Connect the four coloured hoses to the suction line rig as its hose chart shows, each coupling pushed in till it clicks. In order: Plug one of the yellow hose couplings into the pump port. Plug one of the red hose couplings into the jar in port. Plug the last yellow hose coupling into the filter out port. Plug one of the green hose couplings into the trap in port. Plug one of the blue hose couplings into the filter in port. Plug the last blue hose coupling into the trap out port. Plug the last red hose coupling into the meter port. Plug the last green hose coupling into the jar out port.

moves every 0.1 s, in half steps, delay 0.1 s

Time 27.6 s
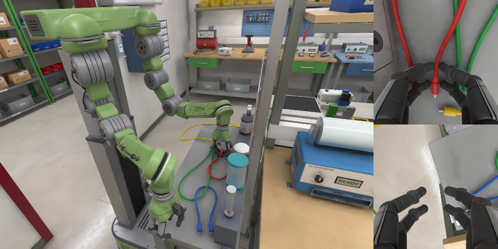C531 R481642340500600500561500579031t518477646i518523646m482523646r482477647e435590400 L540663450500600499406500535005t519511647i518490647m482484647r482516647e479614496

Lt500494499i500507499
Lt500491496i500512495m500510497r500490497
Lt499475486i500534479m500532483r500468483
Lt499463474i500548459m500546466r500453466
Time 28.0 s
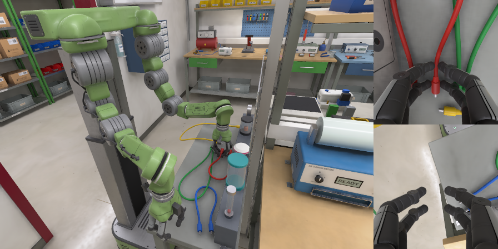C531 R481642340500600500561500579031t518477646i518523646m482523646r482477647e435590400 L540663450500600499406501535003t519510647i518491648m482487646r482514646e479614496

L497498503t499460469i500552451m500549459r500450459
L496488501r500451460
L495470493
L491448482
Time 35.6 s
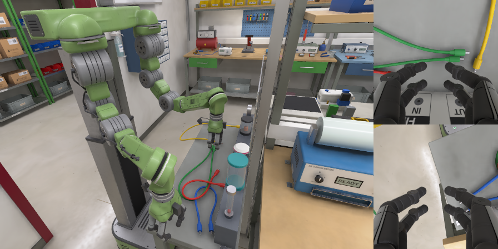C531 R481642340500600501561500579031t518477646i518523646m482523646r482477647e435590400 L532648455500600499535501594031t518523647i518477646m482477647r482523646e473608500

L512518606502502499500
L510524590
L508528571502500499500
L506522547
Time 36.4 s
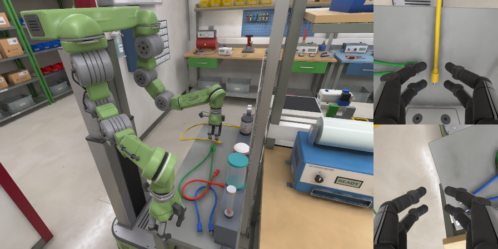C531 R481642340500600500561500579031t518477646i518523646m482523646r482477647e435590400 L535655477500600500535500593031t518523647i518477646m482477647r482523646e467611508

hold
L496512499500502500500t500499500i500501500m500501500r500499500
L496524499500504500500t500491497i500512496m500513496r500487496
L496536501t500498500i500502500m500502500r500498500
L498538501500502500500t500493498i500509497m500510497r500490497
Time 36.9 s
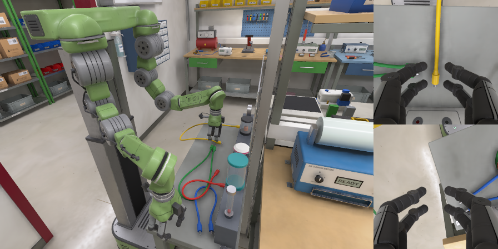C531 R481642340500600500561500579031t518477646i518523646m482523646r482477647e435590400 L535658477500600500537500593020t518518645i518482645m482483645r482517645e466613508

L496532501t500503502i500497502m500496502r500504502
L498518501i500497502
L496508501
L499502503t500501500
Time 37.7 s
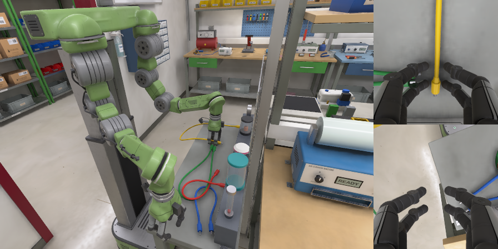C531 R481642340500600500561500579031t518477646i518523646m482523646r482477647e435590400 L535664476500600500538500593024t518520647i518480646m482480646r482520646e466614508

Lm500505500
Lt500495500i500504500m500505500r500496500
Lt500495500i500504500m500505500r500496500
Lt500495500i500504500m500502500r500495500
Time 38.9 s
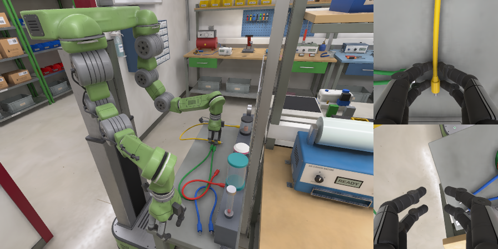C531 R481642340500600500561500579031t518477646i518523646m482523646r482477647e435590400 L535663477500600500538500593005t518509649i518488648m482484647r482516647e466614508

L498502501t500460469i500553453m500551459r500449459
L498494501r500450459
L499480496
L501460485
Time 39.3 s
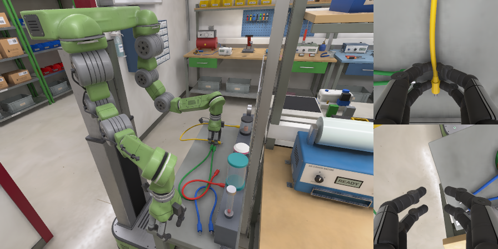C531 R481642340500600500561500579031t518477646i518523646m482523646r482477647e435590400 L535663476500600500538500593000t518505646i518489647m482488645r482513645e466614508

L505446471
L508444444
L508450421
L499466405
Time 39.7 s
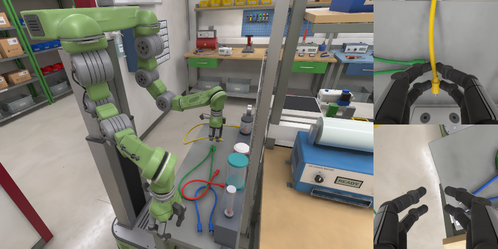C531 R481642340500600500561500579031t518477646i518523646m482523646r482477647e435590400 L536653468500600500538500593000t518505646i518489647m482488645r482513645e472610503

L486480399
L477492398500498500500
L471496398e513486453
L469502401498498501500
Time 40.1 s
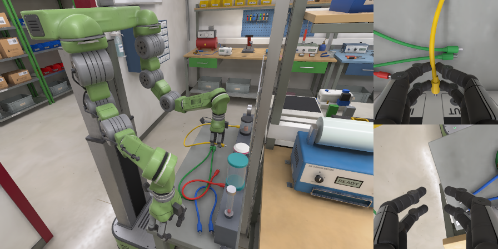C531 R482642340500600500561500579031t518477646i518523646m482523646r482477647e435590400 L534649450500600501537499593000t518505646i518489646m482488645r482513645e476608496

L471506404
L472516414497498499500
L474524426497498499500
L487528445
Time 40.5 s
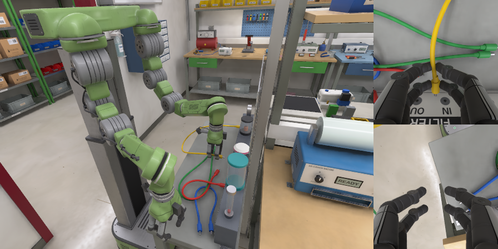C531 R481642340500600500561500579031t518477646i518523646m482523646r482477647e435589401 L528651430500600501536499593000t518505646i518489646m482488645r482513645e479605486

L501522461
L511512477
L513504489
hold
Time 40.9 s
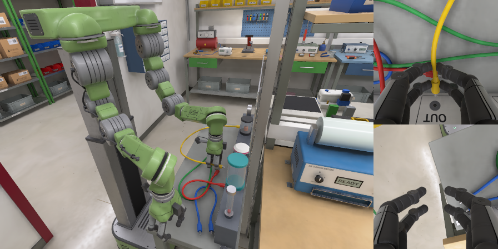C531 R481642340500600500561500579031t518477646i518523646m482523646r482477647e435589401 L528656420500600501536499593000t518505646i518489646m482488645r482513645e481605480

hold
hold
hold
L505498502499502496500
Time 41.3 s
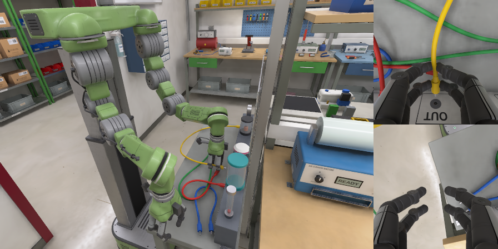C531 R481642340500600500561500579031t518477646i518523646m482523646r482477647e435589401 L529656419500600500536500593000t518505646i518489646m482488645r482513645e481605479

L511498502497506492500
L515500499
L515500499
L514498497
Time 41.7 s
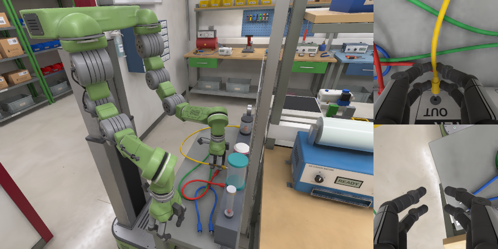C531 R481642340500600500561500579031t518477646i518523646m482523646r482477647e435589401 L531656419503600499538499592000t518505646i518489646m482488645r482513645e481605480

L515498495
L515498495
L514498497
Lm500549460
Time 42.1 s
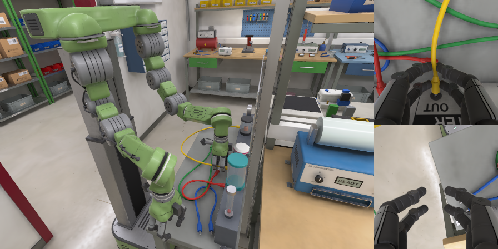C531 R481642340500600500561500579031t518477646i518523646m482523646r482477647e435589401 L534656418503600499538500592000t518505646i518489646m482488645r482513645e484603478

hold
hold
hold
hold
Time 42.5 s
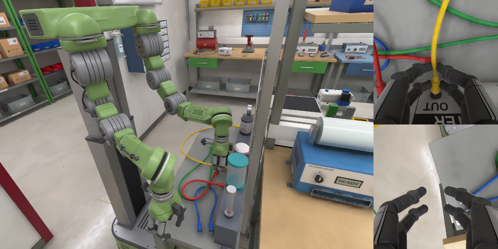C531 R481642340500600500561500579031t518477646i518523646m482523646r482477647e435589400 L535656418503600499538500592000t518505646i518489646m482488645r482513645e484603477

L510496499
L516496497
L518496496
L521496495
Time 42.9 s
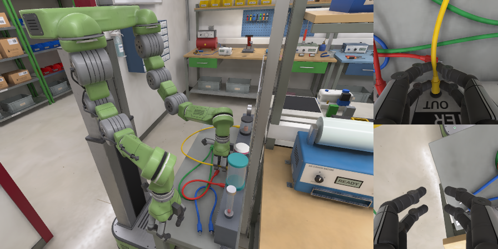C531 R481642340500600500561500579031t518477646i518523646m482523646r482477647e435589400 L535656417503600499538500593000t518505646i518489646m482488645r482513645e485602477

L525494493
L527494493
L521496495
hold
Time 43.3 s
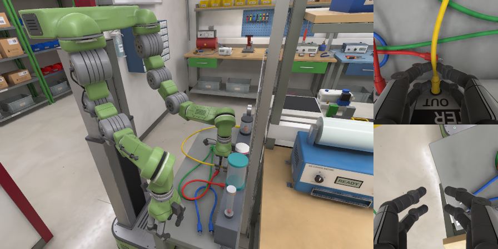C531 R481642340500600500561500579031t518477646i518523646m482523646r482477647e435589400 L537656417502600500538500593000t518505646i518489646m482488645r482513645e487601475

hold
hold
L512496498
L504496501
L501498502
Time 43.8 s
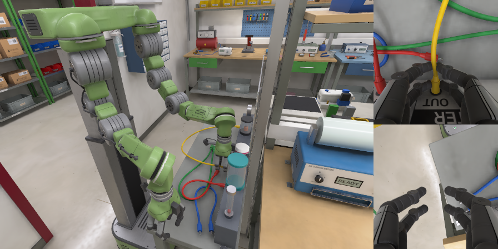C531 R481642340500600500561500579031t518477646i518523646m482523646r482477647e435589400 L537656417502600500538500593000t518505646i518489646m482488645r482513645e486601476

L497498503
L497498503
hold
hold
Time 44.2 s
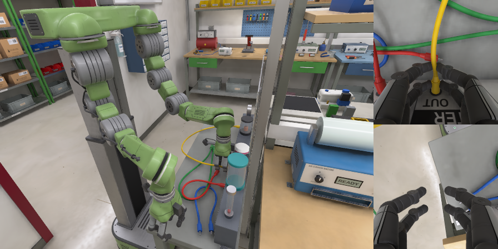C531 R482642340500600501561500579031t518477646i518523646m482523646r482477647e435589400 L536656417503600499538500593000t518505646i518489646m482488645r482513645e485602477

R505498509497508499500 Lt500467475i500549460m500545465r500454465
R516498516497516499500 Lt500485489i500529482m500527484r500472484
R530502525500530500500 L501498502t500509499i500500498m500500499r500499499
R544506533500544500500 L499498503t500517501i500487500m500489501r500510501
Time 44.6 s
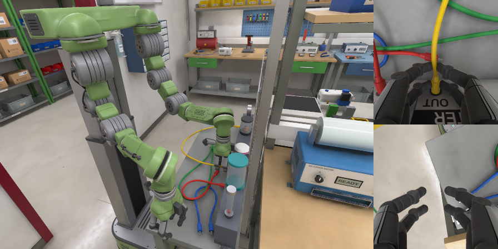C531 R484642342500600499567500574031t518477646i518523646m482523646r482477647e436590401 L536656417503600499538499593001t518507645i518490646m482487645r482513646e485602477

R552516541500558500500 L495488504t500517501i500484501m500488501r500511501
R556526544500566500500 L491478510500498500500t500511501i500486501m500489501r500511501
R554534545499568498500 L488468521500488500500t500503501i500495501m500496501r500504501
R551538542499564498500 L486466532501476502500t500499500i500500501m500500501
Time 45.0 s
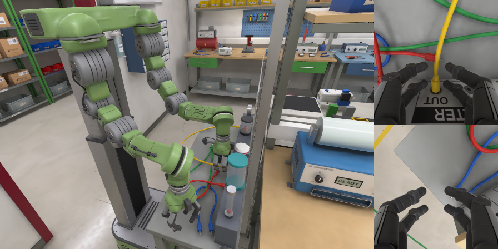C531 R493646348499600500589501546031t518477646i518523646m482523646r482477647e439594402 L536654417504600499537500593032t518525646i518477646m482476646r482523646e485602477

R545534537499556498500 L488472538501458502500i500502500m500502500r500498500
R536528530499546498500 L490486539501444502500
R524518521499532498500 L492496537501438502500
R515512514500520500500 L494498536501436502500
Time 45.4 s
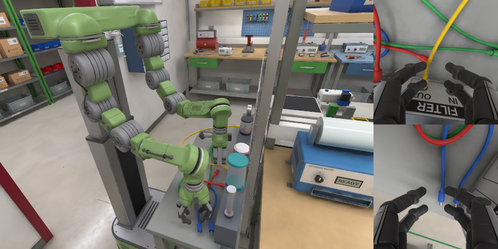C531 R503653355499600499600501508031t518477646i518523646m482523646r482477647e442599403 L534649424503600500511500599031t518524646i518477647m482476647r482524647e482604481

R507504508 L492498539500436500500
L492498539500436500500
R497498503499500498500 L492504539499436503500
L492508539499436503500
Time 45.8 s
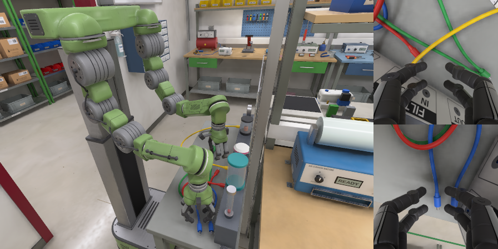C531 R505655357499600500600501499031t518477646i518523646m482523646r482477647e443600403 L532649431502600501467500594030t518524646i518477647m482477646r482523647e480607486

L494510536500436500500
L493512534500436500500
L492516532500438500500
L494516532498440501500
